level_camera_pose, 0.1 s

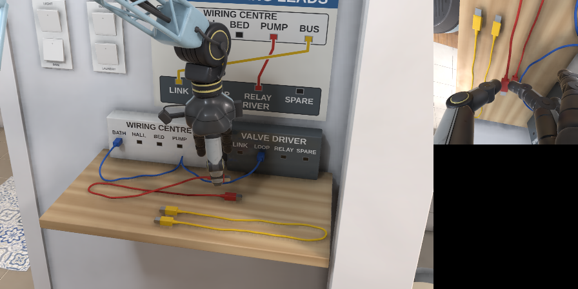R 2 537 969, 10 99 2, -5 -1 100, 10, tips 0 -20 176, 30 101 173, 0 14 178, -30 102 173. Camera 626, 0 44 90, 100 -1 0
R501634492510599502495499600010t500500500i500500500m500500500r500500500

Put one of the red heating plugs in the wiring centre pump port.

R495629496510599503478499598000t500511496i500495502m500485494r500493503
